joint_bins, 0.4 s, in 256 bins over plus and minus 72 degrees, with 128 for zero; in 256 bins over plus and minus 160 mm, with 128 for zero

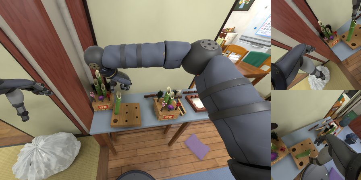R joints 111 -1 -95 86 88 -105 145, 510 74 277, 5 18 -98, 51 -85 -13, 55, tips 15 11 125, 24 81 125, 7 82 125, -10 40 66, -21 39 59. L joints 100 93 -63 136 90 -89 42, 377 359 332, 0 0 -100, -100 0 0, 96, tips 15 12 123, 21 -106 124, 4 -106 125, -13 -107 122, -28 -104 102. Torso joints 637. Camera 143 11 600, 74 -4 -67, -5 -100 1

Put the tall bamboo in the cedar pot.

121 126 124 129 122 133 133 107 127 133 128 128 122 128 128 122 128 128 128 128 128 128 128 128 128 128 128 128 128 128 255 128 128 128 128 128 128 128 128 128 128 128 128 128 128 128 128
